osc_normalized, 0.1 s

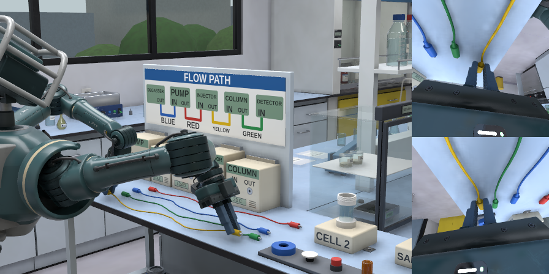R 416 -397 30, 5 -49 -87, 99 11 0, 14. L 401 131 30, 3 50 -87, -100 6 1, 14. Base. Camera -585 -1374 521, 67 72 -18, 73 -69 -1

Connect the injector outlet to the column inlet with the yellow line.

[0.036, 0.041, 0.024, 0.005, -0.004, 0.085, 1.00, 0.036, -0.030, 0.017, 0.000, 0.001, -0.102, 0.99, 0.000, 0.000, 0.000]
